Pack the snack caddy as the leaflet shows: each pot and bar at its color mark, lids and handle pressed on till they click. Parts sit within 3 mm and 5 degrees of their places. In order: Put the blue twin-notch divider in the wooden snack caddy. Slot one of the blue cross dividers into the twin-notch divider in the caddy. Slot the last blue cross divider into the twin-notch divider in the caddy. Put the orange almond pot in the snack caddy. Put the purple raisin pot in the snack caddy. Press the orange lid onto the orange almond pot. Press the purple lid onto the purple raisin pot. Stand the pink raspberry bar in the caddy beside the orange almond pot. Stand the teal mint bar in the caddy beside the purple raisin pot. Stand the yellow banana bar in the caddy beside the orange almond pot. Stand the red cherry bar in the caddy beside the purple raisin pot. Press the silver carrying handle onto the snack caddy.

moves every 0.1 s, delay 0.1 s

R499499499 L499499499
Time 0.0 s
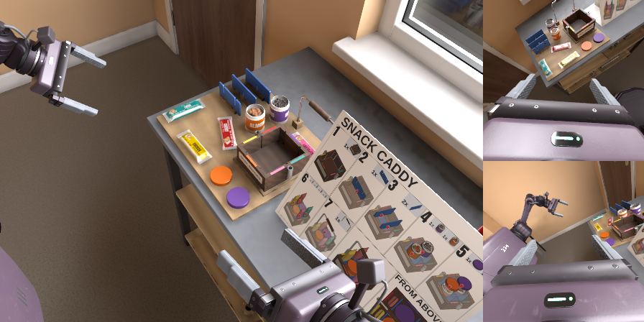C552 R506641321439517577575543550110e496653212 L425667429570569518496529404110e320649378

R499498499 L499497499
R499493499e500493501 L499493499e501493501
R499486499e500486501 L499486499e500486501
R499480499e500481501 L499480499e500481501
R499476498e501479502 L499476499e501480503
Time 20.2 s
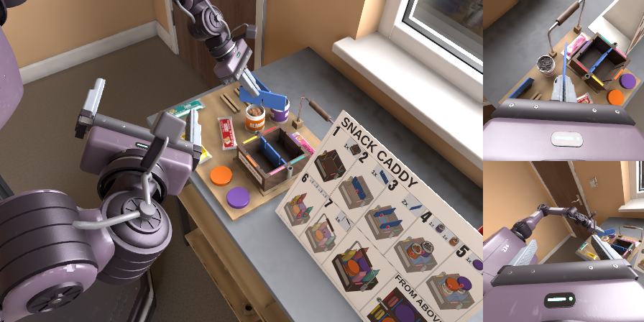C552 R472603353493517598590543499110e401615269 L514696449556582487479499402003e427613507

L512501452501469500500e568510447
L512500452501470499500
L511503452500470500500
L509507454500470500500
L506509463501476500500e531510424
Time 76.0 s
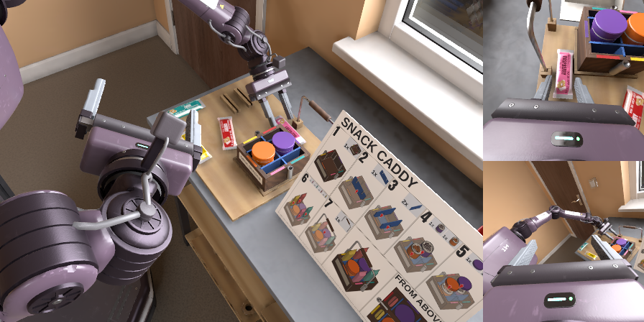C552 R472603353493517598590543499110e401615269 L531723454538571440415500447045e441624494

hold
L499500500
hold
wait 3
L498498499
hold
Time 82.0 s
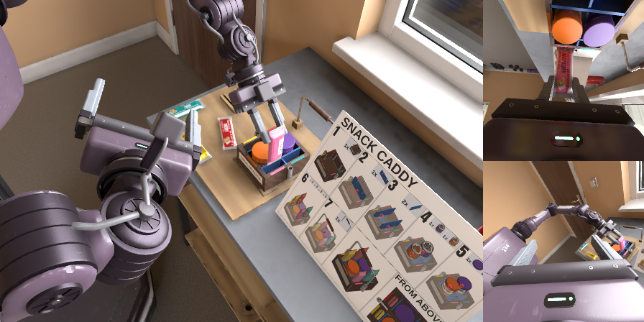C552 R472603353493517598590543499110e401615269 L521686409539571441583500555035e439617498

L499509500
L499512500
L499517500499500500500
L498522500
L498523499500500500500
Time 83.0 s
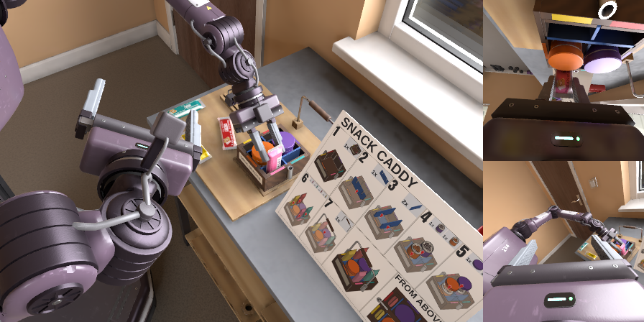C552 R472603353493517598590543499110e401615269 L521702409539571441583500555035e440623495

hold
hold
L499499500500500500514
L499499500500500500510
hold
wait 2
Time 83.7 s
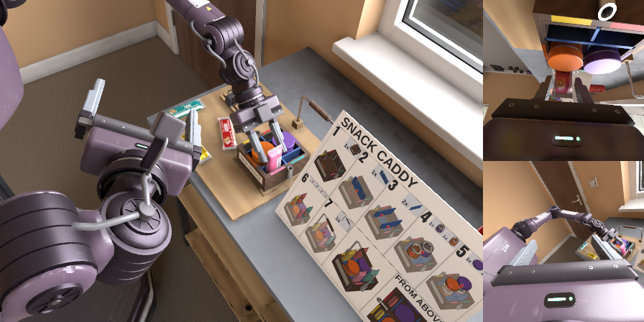C552 R472603353493517598590543499110e401615269 L521702409539571441583500555045e440623495

hold
L498490500
L497474502501501498500
L491469507506503493500
L481477516512506486500
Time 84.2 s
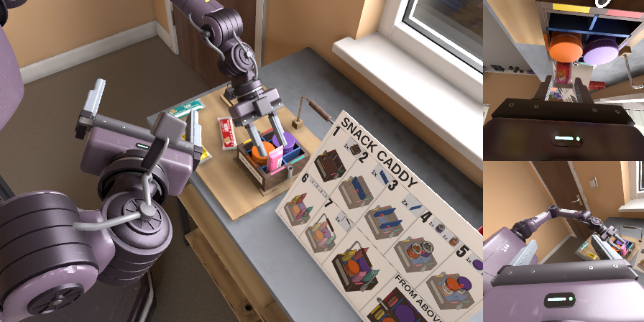C552 R472603353493517598590543499110e401615269 L520694411541571443584494554045e438620499

L473490522518509481500
L468502526522510480500
L466508528525511480500
L466510529527512482500
L466510529529512485500
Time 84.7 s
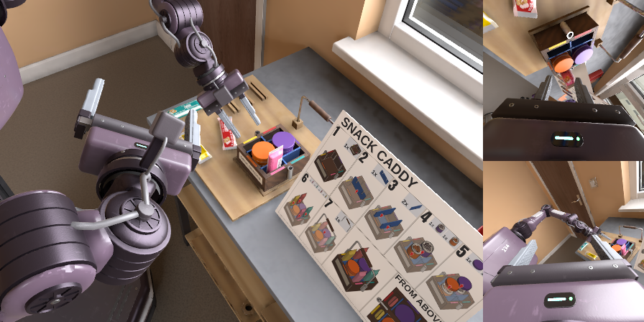C552 R472603353493517598590543499110e401615269 L503694425558573464581446523045e423614509

L465511529530512487500
L464512529531512490500
L464512529532513492500
L463513530532513495500
L462514530532513499500
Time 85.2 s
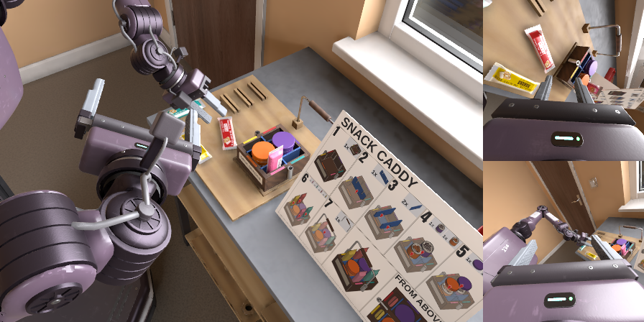C552 R472603353493517598590543499110e401615269 L481702443566575497568438462045e412611513

L463514529532513502500
L464514528531513504500
L465514527529512506500
L466514526526512508500
L467513524524512509500
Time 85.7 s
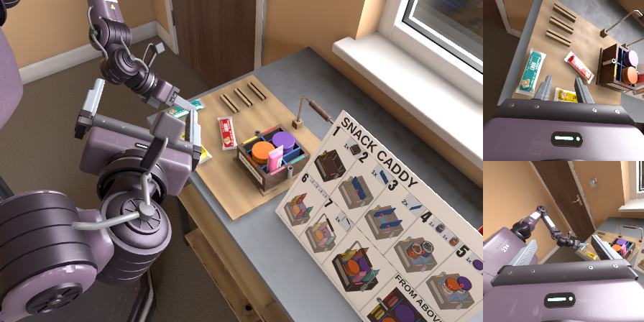C552 R472603353493517598590543499110e401615269 L463710459560577523558478422045e410612514

L471513521521510509500
L477512517517508508500
L487507510510505505500
L495502503
hold
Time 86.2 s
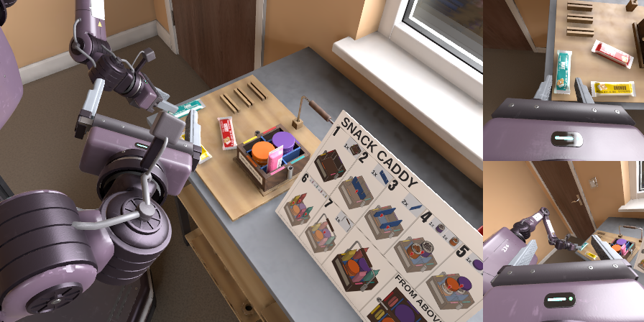C552 R472603353493517598590543499110e401615269 L455714465555577533551500414045e413617512

hold
L498499499
hold
L500503500
L504509502500499499500
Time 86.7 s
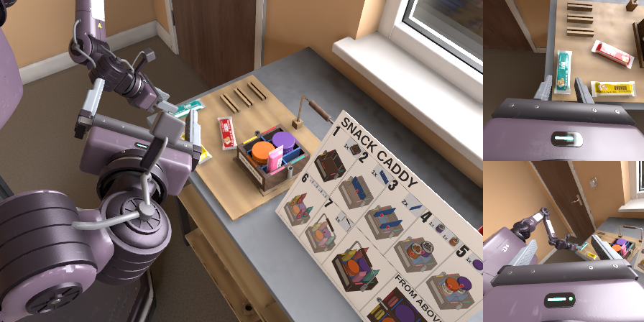C552 R472603353493517598590543499110e401615269 L455715465555577533551500414045e414617512

L504515503
L501518501
L498517500e510507495
L498512500
L498506499
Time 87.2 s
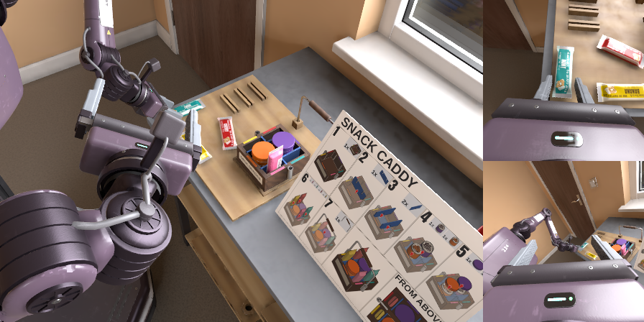C552 R472603353493517598590543499110e401615269 L457724466555576533552500415045e417621510

hold
hold
L498499500
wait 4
L497499500
hold
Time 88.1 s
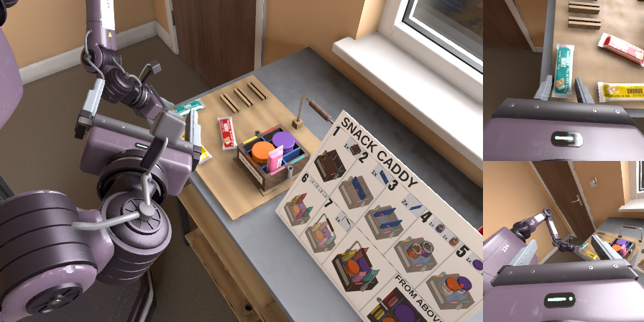C552 R472603353493517598590543499110e401615269 L457724466555577533552500415045e418621510

hold
hold
L498500499500500500460
L498500499500500500460
L498499500500500500460
L498499500500500500460
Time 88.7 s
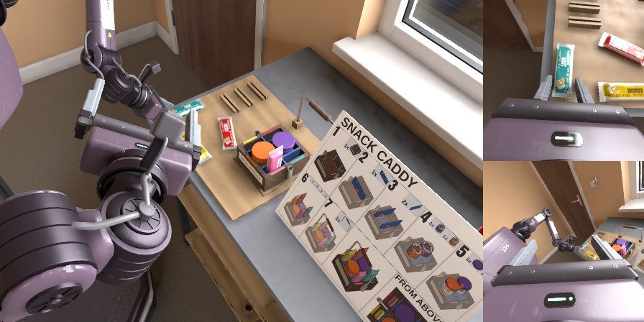C552 R472603353493517598590543499110e401615269 L457724466555577533552500415036e418621510

hold
hold
L498497499
L498492499
L502485497497499498500
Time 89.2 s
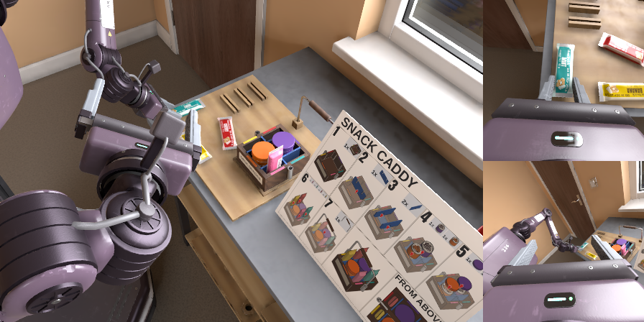C552 R472603353493517598590543499110e401615269 L457723466555577533552500415035e417620511

L511477492492496494500
L523472486486493491500
L533470480479490488500
L538470476473488488500
L539471474470488490500
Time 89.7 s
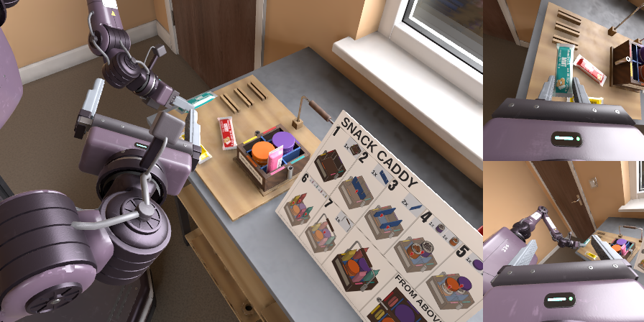C552 R472603353493517598590543499110e401615269 L474706456565574515562459433035e411612514

L539472475469488492500
L539473475468488495500
L539474475468489498500
L539473475468489501500
L538473475468489503500
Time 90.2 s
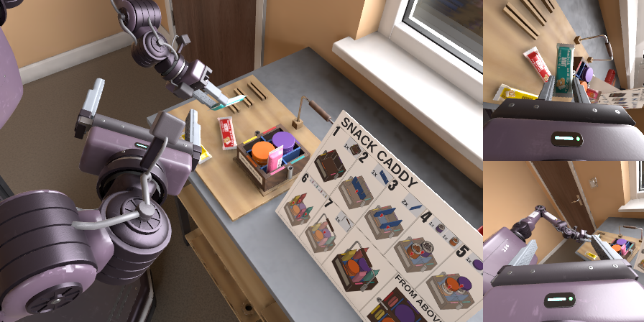C552 R472603353493517598590543499110e401615269 L494694443569572488568431477035e411610514

L538473475468489506500
L537474475468490509500
L536476475469491511500
L535479475471491514500
L535484476472491516500e531507485
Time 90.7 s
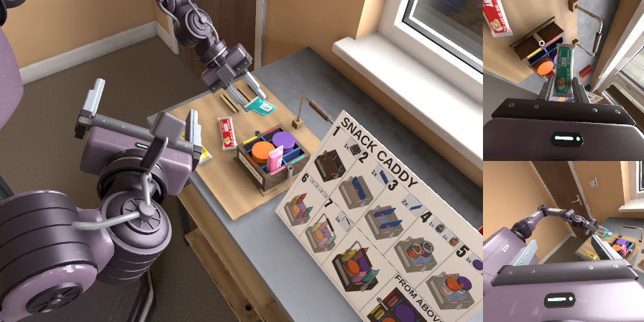C552 R472603353493517598590543499110e401615269 L515681429560568459580448530035e421613510

L534494476473492518500e533507482
L534505477475492521500
L529514480479493520500
L520517485485495515500
L510515491492497509500
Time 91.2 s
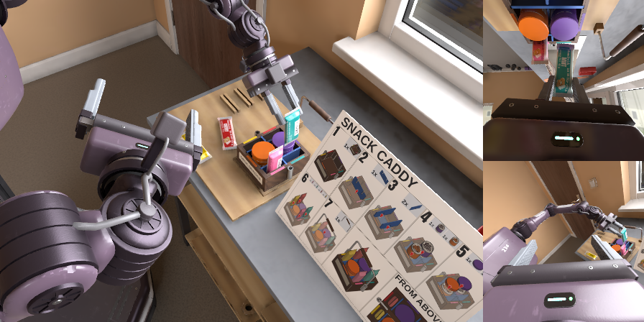C552 R472603353493517598590543499110e401615269 L533685418543564437584498555035e438619498

L503506497497499503500
hold
hold
hold
hold
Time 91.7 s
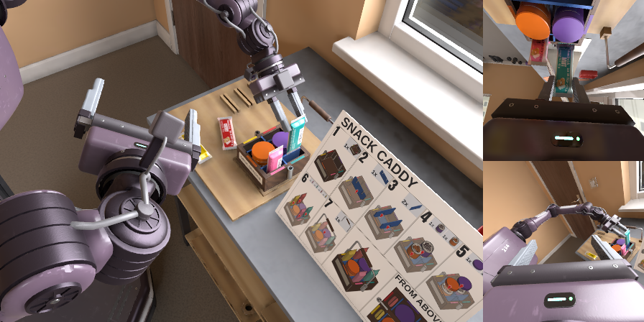C552 R472603353493517598590543499110e401615269 L533686418542564436584500555035e439620497

hold
L500499499
hold
hold
hold
L499501500
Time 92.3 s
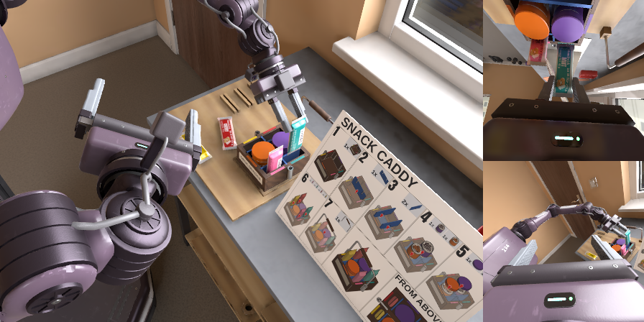C552 R472603353493517598590543499110e401615269 L534686417542564436584500555035e440620497

L499504500
L499508500
L499512500
L499518500499499500500
L498522499
